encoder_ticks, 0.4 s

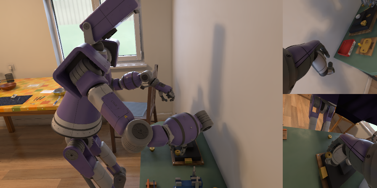R joints 59 37 -51 80 89 -98 -104, 403 -179 60, 0 0 -100, -72 70 0, 23, tips 15 28 124, 24 66 126, 7 66 126, -10 43 56. L joints 4 35 4 127 43 -56 -22, 418 239 125, 34 4 -94, -77 59 -25, 9, tips 17 -30 106, 18 -64 107, 6 -44 74, -10 -40 66. Torso joints 493. Base. Camera 266 -961 686, -2 92 -38, 100 -1 -6
2722,2474,1470,2955,3065,935,864,23,15,28,124,24,66,126,7,66,126,-10,43,56,2095,2452,2099,3495,2535,1406,1793,9,17,-30,106,18,-64,107,6,-44,74,-10,-40,66,493,0,0,2048

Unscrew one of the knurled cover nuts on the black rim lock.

2521,2608,1612,3185,2996,1273,1391,31,15,23,124,24,70,126,7,69,126,-10,41,63,2094,2452,2099,3495,2536,1406,1793,9,18,-29,106,18,-64,108,6,-44,74,-10,-40,66,493,0,0,2048
